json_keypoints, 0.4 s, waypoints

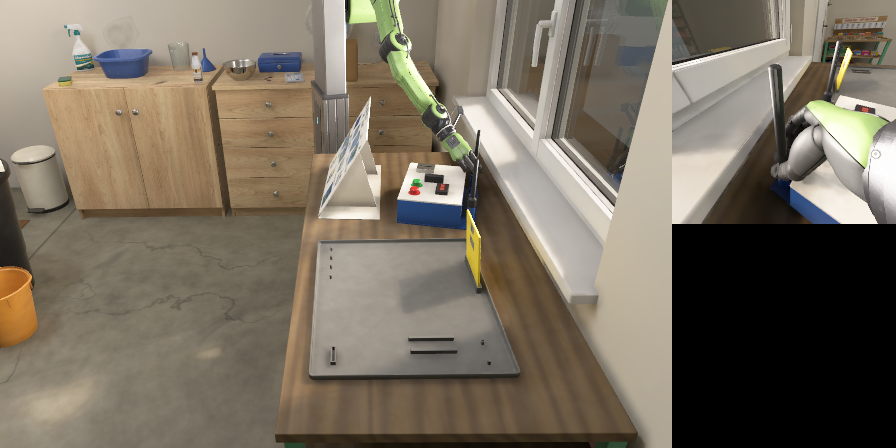R 202 -787 94, 56 -12 -82, -17 -98 2, 32, tips 13 20 125, 23 68 125, 6 68 125, -10 40 66. Base. Camera -601 -2279 825, 19 85 -49, 97 -23 -2
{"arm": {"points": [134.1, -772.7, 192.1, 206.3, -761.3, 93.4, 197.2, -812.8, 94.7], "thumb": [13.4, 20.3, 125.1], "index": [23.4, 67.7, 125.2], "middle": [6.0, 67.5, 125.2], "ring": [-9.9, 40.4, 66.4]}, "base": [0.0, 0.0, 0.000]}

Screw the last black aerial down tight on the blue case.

{"arm": {"points": [148.3, -760.7, 199.2, 218.6, -751.6, 100.0, 211.5, -793.6, 100.3], "thumb": [16.0, 30.7, 123.9], "index": [23.3, 68.0, 125.3], "middle": [6.0, 67.7, 125.2], "ring": [-9.9, 40.4, 66.5]}}
